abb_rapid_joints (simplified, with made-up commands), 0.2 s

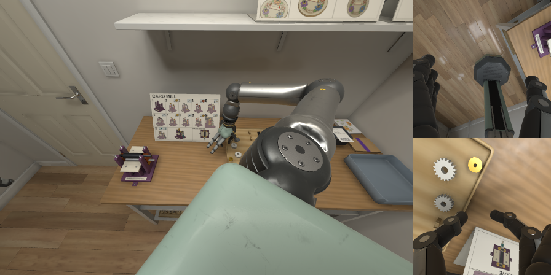R joints 101 101 -115 114 -76 -7 35, 311 -529 94, 1 3 -100, 39 92 3, 33, tips 0 -31 145, 23 102 130, 0 20 145, -23 99 133. L joints 132 21 -129 83 -74 41 -126, 594 191 373, 0 0 -100, 0 -100 0, 126, tips 0 76 145, 23 -74 147, 0 -74 147, -23 -74 147. Torso joints 817. Base. Head -54 48. Camera 101 -66 702, 39 -54 -75, -81 -59 0
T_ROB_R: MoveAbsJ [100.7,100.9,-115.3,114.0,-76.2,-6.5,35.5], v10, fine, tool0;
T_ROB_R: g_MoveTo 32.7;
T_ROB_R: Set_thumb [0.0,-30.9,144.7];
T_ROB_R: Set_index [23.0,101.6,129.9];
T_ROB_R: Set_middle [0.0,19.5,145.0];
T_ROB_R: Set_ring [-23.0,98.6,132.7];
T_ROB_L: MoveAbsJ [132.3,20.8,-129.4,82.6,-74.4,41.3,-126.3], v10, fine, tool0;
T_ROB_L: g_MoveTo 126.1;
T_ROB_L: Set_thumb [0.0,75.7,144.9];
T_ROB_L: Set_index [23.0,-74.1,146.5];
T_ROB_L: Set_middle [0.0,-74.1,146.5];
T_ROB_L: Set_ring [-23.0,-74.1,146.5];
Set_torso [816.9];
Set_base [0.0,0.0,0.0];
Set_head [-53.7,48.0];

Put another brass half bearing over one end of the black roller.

T_ROB_R: MoveAbsJ [89.6,107.0,-105.7,109.6,-73.7,-4.2,31.7], v400, fine, tool0;
T_ROB_R: g_MoveTo 33.8;
T_ROB_R: Set_thumb [0.0,-28.9,145.3];
T_ROB_R: Set_index [23.0,103.2,129.4];
T_ROB_R: Set_middle [0.0,21.5,146.0];
T_ROB_R: Set_ring [-23.0,102.8,129.5];
T_ROB_L: MoveAbsJ [132.5,20.6,-129.8,82.6,-74.0,41.6,-126.2], v10, fine, tool0;
Set_base [-0.1,-0.1,0.0];
